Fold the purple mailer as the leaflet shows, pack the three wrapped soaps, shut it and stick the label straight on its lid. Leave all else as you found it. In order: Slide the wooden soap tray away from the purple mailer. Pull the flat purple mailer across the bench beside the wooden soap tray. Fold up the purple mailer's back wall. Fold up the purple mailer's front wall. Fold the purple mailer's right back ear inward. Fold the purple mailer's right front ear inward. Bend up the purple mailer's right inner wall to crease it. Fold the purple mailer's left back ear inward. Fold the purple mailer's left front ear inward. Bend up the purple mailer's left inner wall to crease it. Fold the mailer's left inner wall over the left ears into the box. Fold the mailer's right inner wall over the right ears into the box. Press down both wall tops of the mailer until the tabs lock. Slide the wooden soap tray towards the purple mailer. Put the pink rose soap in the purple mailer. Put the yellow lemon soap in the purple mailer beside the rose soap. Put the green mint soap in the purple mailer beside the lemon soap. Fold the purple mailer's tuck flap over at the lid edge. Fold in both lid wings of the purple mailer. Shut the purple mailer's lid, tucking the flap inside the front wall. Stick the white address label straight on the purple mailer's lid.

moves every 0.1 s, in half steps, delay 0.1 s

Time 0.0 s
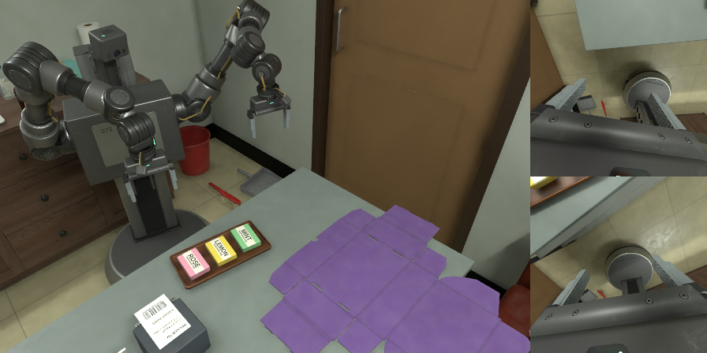C538 R410683465500600500409500458110e347592487 L496671525500600500409500458110e484596588

hold
R500496500 L500496500
R500488500e500490500 L500488500e500490500
R500478500e500478500 L500478500e500478500
R498466501e500464500 L498466501e502464499
R498458501e500456500 L498456501e500456500
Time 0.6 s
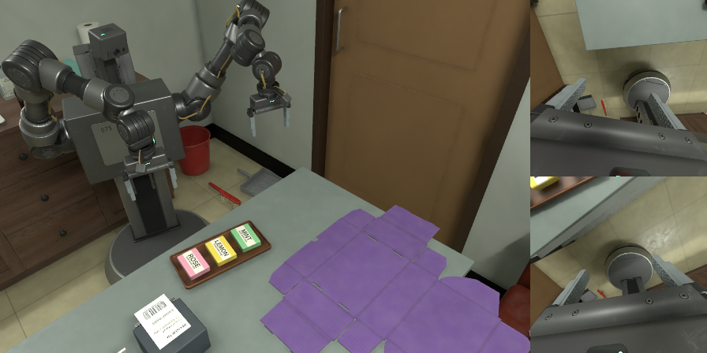C538 R410680465500600500409500458110e346589487 L496668525500600500409500458110e484592588

R500448500e499452502 L500446500e496450501
R500442500e497452503 L500442500e494450500
R500446500e499454502 L500448500e496452499
R500452500e498454501 L500454500e498454501
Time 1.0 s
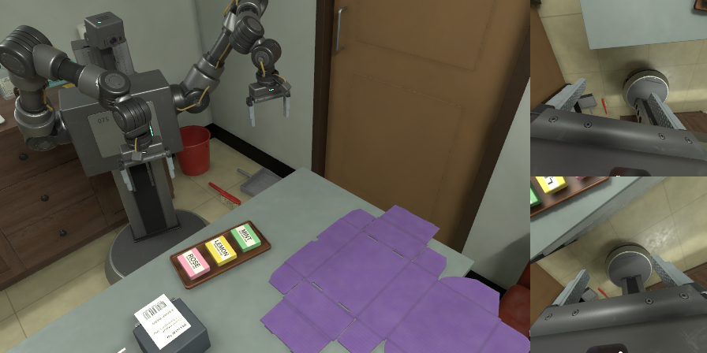C538 R410669465500600500409500458110e346579487 L496657525500600500409500458110e483582588

R500456500e500456500 L500456500e500456500
R500458500e500456500 L500458500e502456499
R500458500e500456500 L498456501e502456499
R498458501e500456500 L498458501e502456499
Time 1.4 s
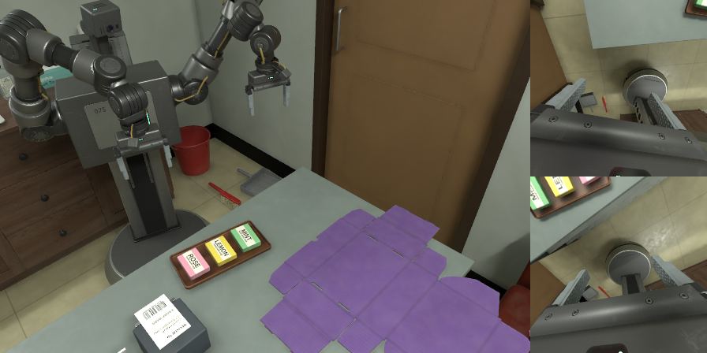C538 R410661465500600500409500458110e346570487 L496648525500600500409500458110e483573588

R500456500e500456500 L500454500e500456500
R500458500e500456500 L500458500e500458500
R500456500e500456500 L500456500e500456500
R498456501e500456500 L500456500e500456500
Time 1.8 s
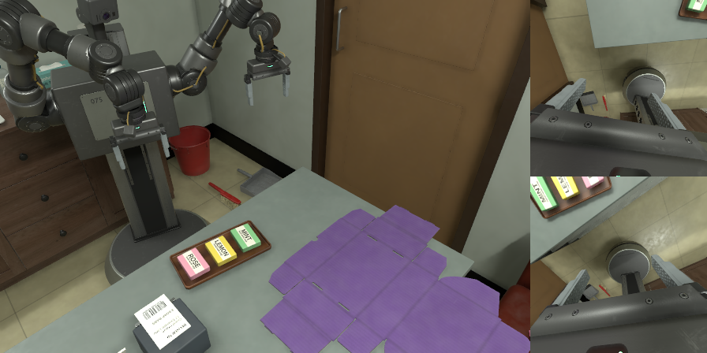C538 R410652465500600500409500458110e346561487 L496639525500600500409500458110e483564588

R498454501e500456500 L500456500e500456500
R500456500e500456500 L500456500e500456500
R500456500e500456500 L500456500e500456500
R500458500e500456500 L500456500e500456500
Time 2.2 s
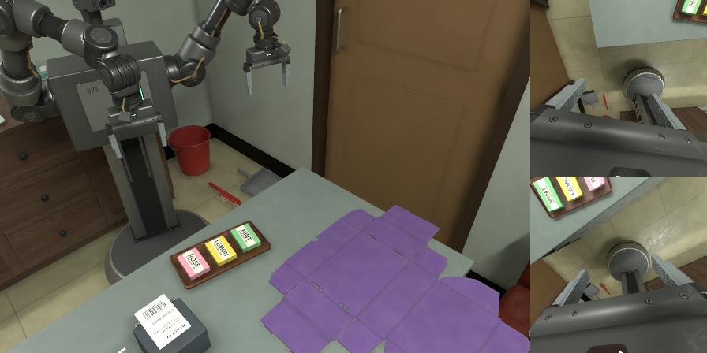C538 R410643466500600500409500458110e346552487 L496631525500600500409500458110e483555588

R500458500e499456498 L498456501e502456499
R500456500e499456498 L498456501e502456499
R500460500e501458498 L500460500e504458501
R500468500e503458495 L500468500e508460500
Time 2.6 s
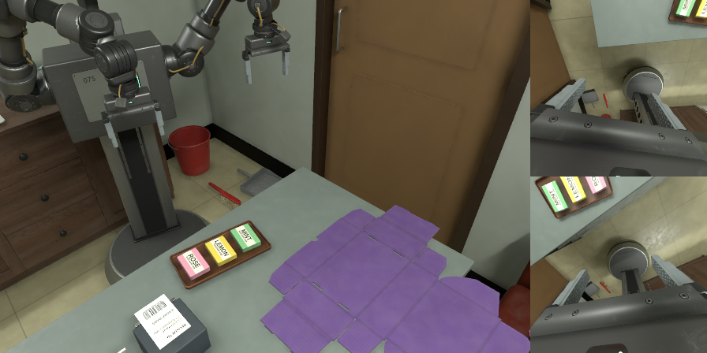C538 R410634466500600500409500458110e346543487 L496622525500600500409500458110e483547588

R500480500e503472497 L500480500e506474500
hold
hold
hold
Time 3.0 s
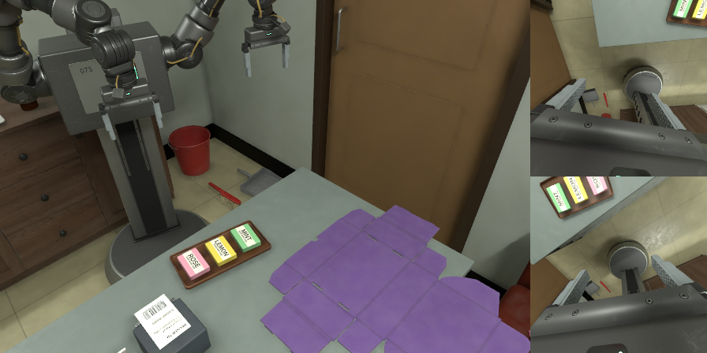C538 R410631466500600500409500458110e347540487 L496619525500600500409500458110e484543588

hold
R498498501
B500500502
B500500509
B499500519
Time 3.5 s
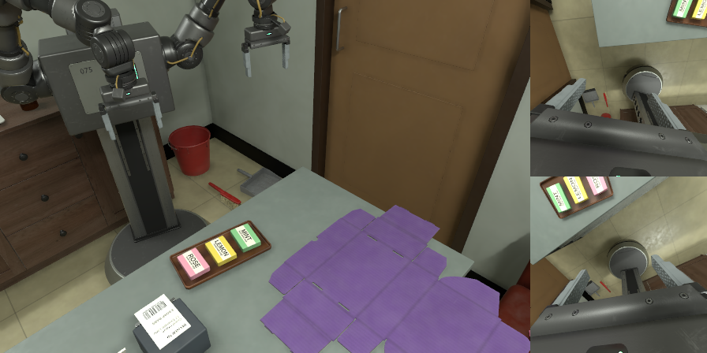C538 R411631466500600500409500458110e347540487 L496618525500600500409500458110e484543590

B499500529
L502500506 B499500537
B499500545
R502500501 B498500552
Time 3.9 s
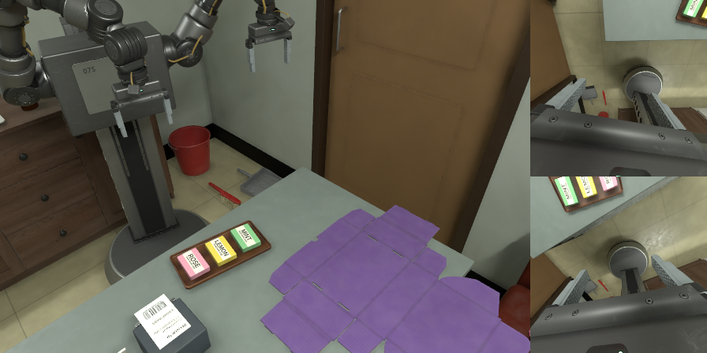C538 R420631471500600500414500450110e356540486 L499618539500600500414500450110e480543603

B498500559
L499498502 B498500565
B498500571
B497500575
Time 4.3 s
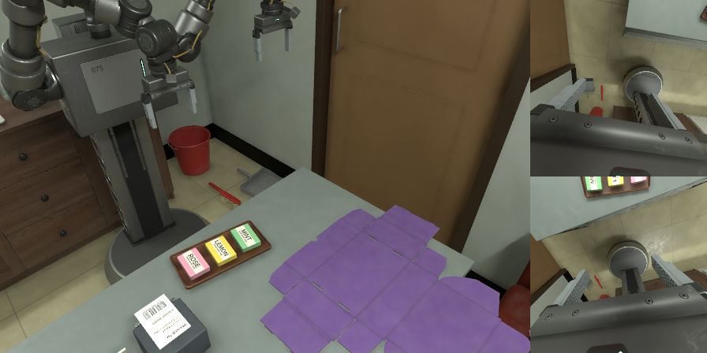C538 R436631485500600500424500435110e371540488 L502618566500600500424500435110e471543627

B497500578
L499500502 B497500581
B498500581
B498500582
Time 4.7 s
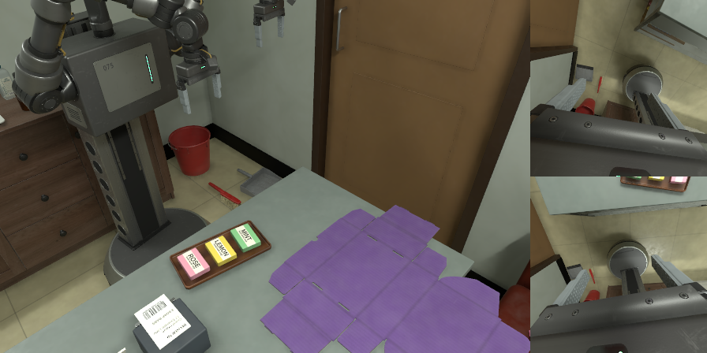C538 R453631507500600500442500419110e389540494 L497619601500600500442500419110e453544653

B497500581
B497500579
B497500575
B498500572
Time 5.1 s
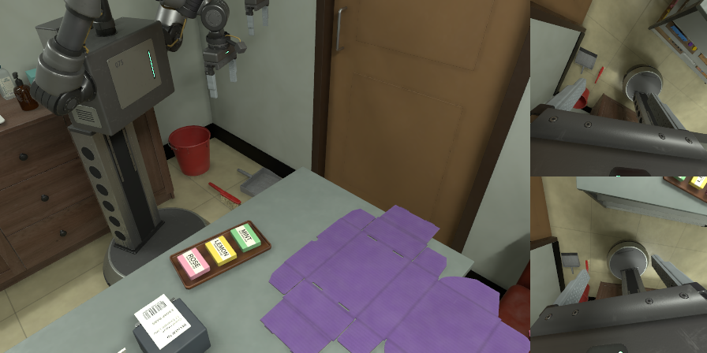C538 R464631532500600500463500407110e405540505 L485619634500600500463500407110e429544674

L499498498 B498500565
B498500561
B498500554
L499498498 B498500546
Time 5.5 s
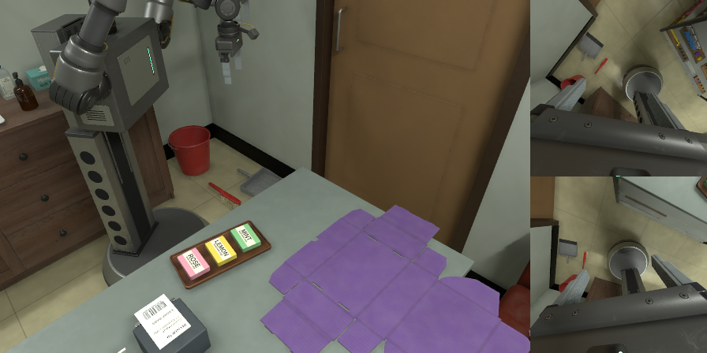C538 R469631554500600500482500402110e416540515 L469618658500600500482500402110e408544686

B499500538
L501500496 B499500530
R501500496 B499500520
L501500498 B499500511
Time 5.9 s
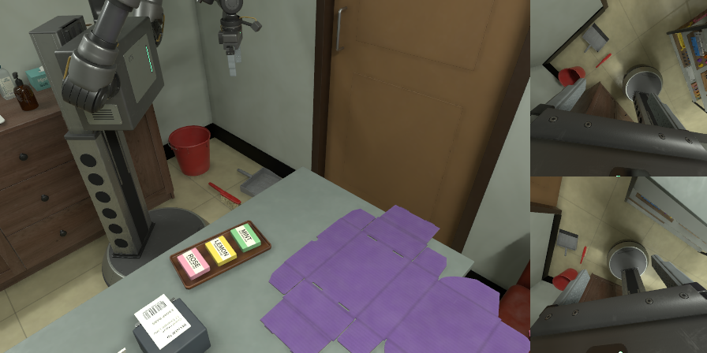C538 R469631566500600500492500400110e420540521 L458618670500600500492500400110e396543690

L501498498 B503500504
B511500503
B523500506
B536500509
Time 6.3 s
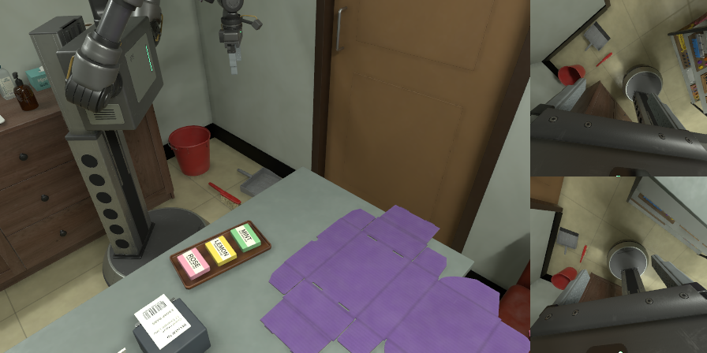C538 R471630568500600500494500400110e426540521 L459618671500600500494500400110e399543690

B547500512
B554501515
B560501518
B564501517
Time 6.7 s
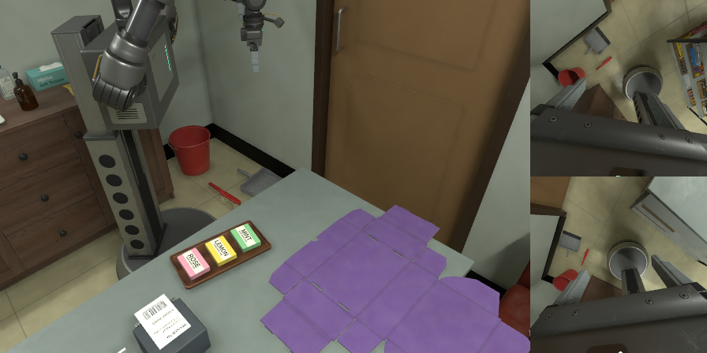C538 R493631572500600500499500400110e450540524 L476618675500600500498500400110e416543691

B564501517
B560501517
B554501515
B547501513
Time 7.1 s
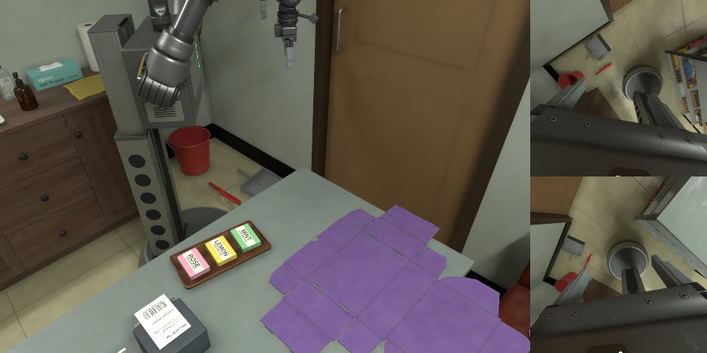C538 R521631578500600500504500400110e479540528 L498619680500600500504500400110e437543693

B535500510
B523500506
B511500503
B503500498
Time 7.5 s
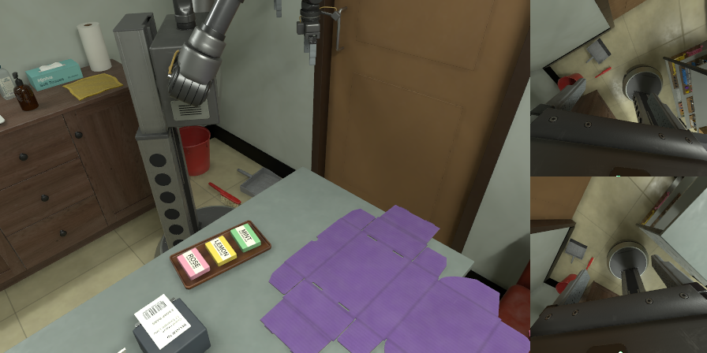C538 R534631582499600500506500400110e491540530 L509619683500600500506500400110e445543694

B501500488
B503500477
R503502497 L505502497 B505500466
L509502496 B507500456
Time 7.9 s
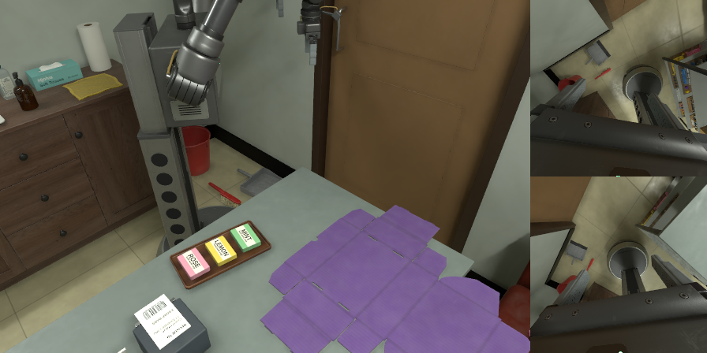C538 R534630577500600500502500400110e489540525 L514618679500600500502500400110e454543692

R505500495 B509500447
R499498496 B510500439
L499498496 B510499434
B511499428
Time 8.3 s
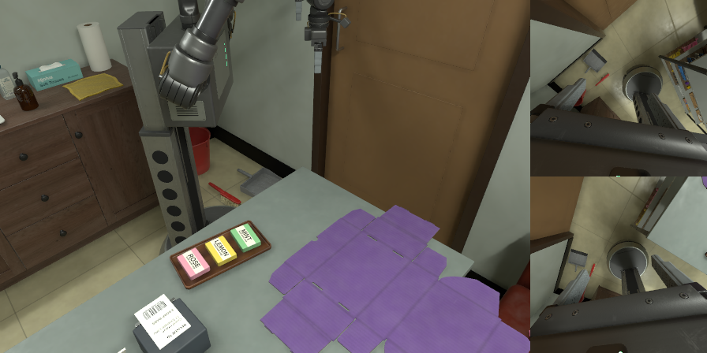C538 R538631557500600500485500401110e484540513 L535618661500600500485500401110e480543684

R501500498 B512499425
B512499421
B512499421
B513499420
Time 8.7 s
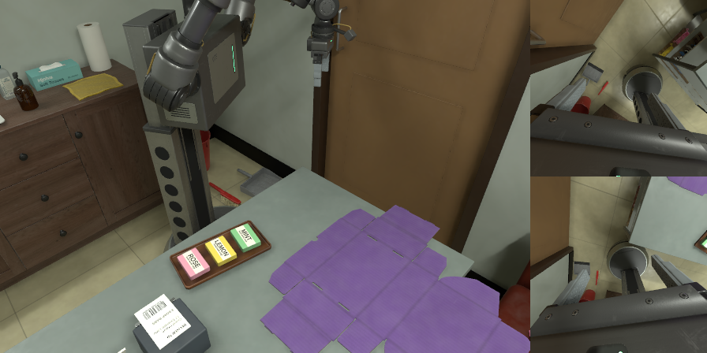C538 R537631530500600500463500407110e475540500 L559619632500600500463500407110e510543667

B512499423
B512499425
R498500501 B511499430
B510499436
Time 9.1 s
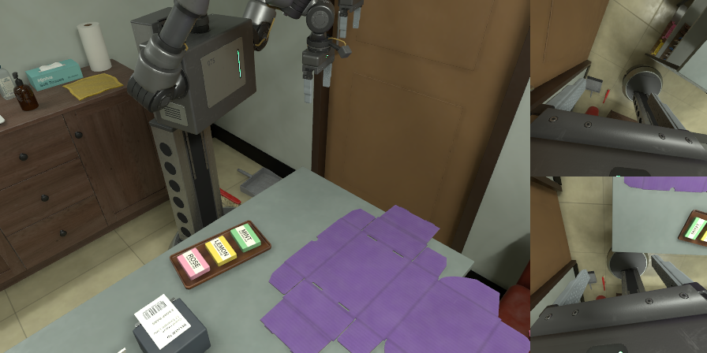C538 R530631503500600500442500418110e462540489 L574618598500600500442500418110e534543644

B509499444
B508499451
B506500460
L501500502 B504500471
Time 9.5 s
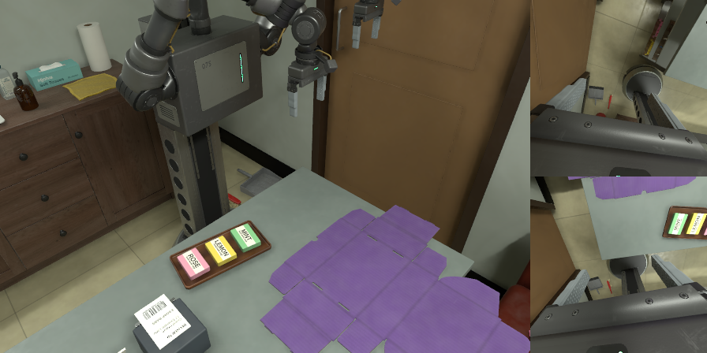C538 R521631486500600500430500429110e453540483 L580618572500600500430500429110e547543626

R501498504 L499500504 B503500481
B502500491
L499500504
hold
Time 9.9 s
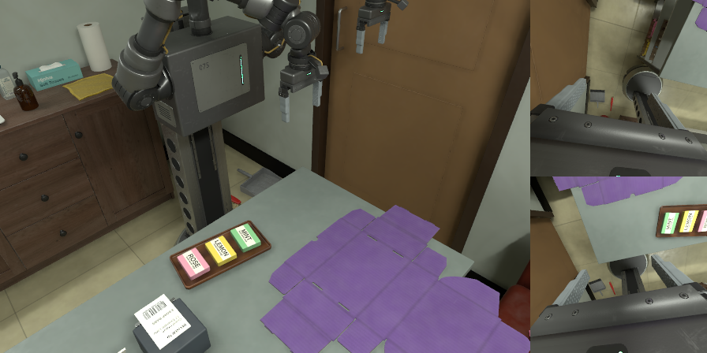C538 R518631482500600500426500432110e451540482 L581618564500600500426500432110e550543621

hold
hold
hold
hold
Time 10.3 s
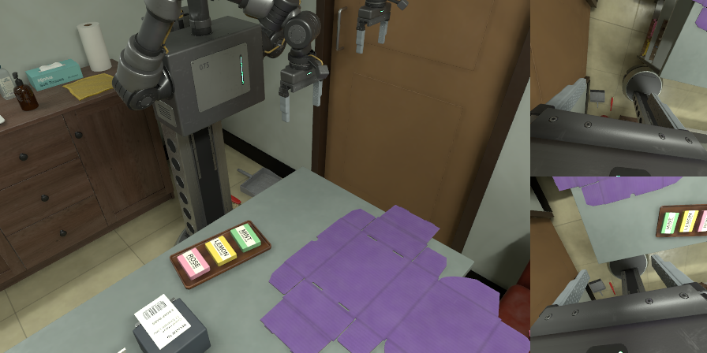C538 R518631482500600500426500432110e451540482 L581618565500600500426500432110e550543622

hold
hold
R500500500500502500500
R499502498500506500500
R499506496500512500500
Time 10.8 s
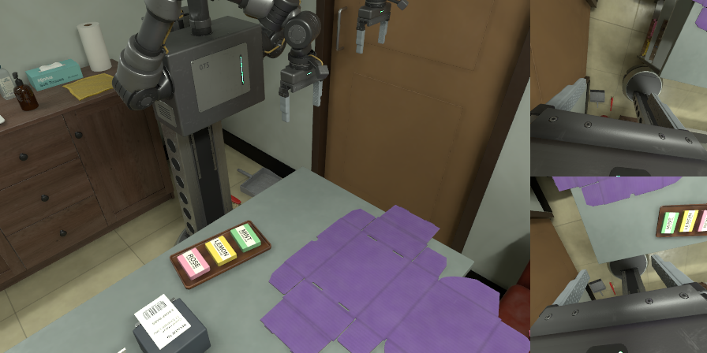C538 R518631482500600500425500434110e451540482 L581618565500600500426500432110e550543622

R499508496502518499500
R499510496502524499500
R500510494502530499500
R500512492501534498500
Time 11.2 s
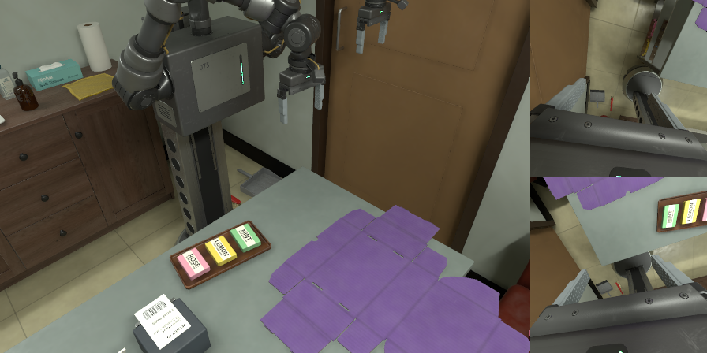C538 R518633481500600501416501446110e452541479 L581618565500600500426500432110e550543622

R499516490501540498500e499506482
R497520490502544499500e501508481
R497520488504550499500e502512477
R497522488504554499500e503514470
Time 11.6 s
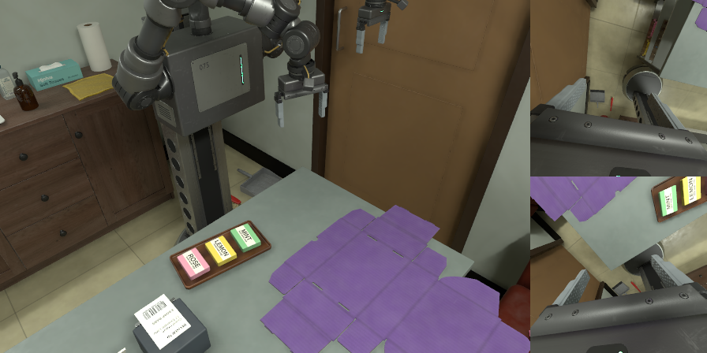C538 R518636479502600502403502474110e452543475 L581618565500600500426500432110e550543622

R498524486504560501500e502516468
R496526485504564501500e504518468
R495530483504568501500e504520466
R494530483504572501500e501520465
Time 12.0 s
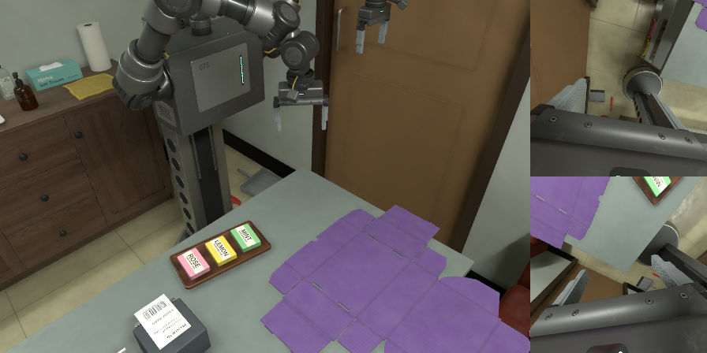C538 R518642476503600504402502518110e452547469 L581618565500600500426500432110e550543622

R494532483504576501500e503522464
R494532483505578503500
R491536482505582503500
R489538480503584503500
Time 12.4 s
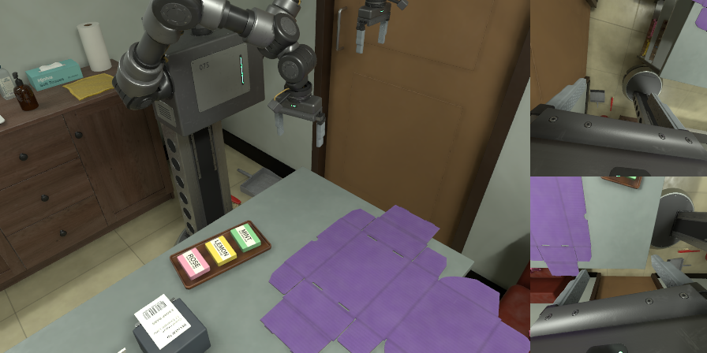C538 R516648472504600506425499566110e453552461 L581618565500600500426500432110e550543622

R489538480503586503500e501528463
R489538480505588505500e499528465
R487538481505590505500
R484540479503592505500
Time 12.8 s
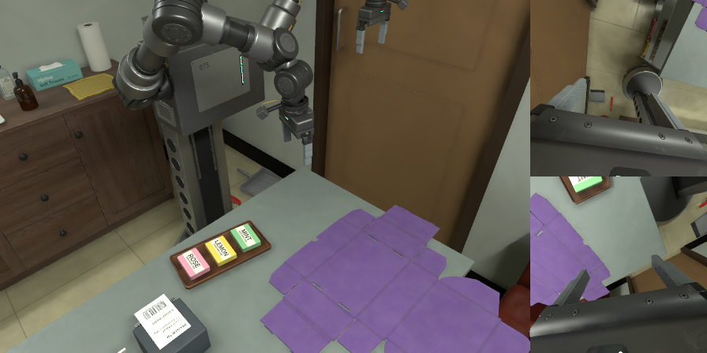C538 R514656468504600507476495597110e453558453 L581619565500600500426500432110e550543622

R482540480503590505500
R482540480503590505500
R480542478503592505500
R480540480503590505500
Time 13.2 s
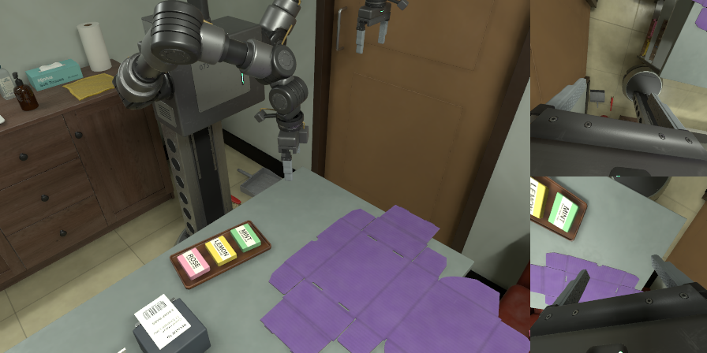C538 R510664464505600506538493592110e452566444 L581618565500600500426500432110e550543622

R478540481503590505500
R478540481502588506500e495534472
R477540481502586506500
R477538483502584506500
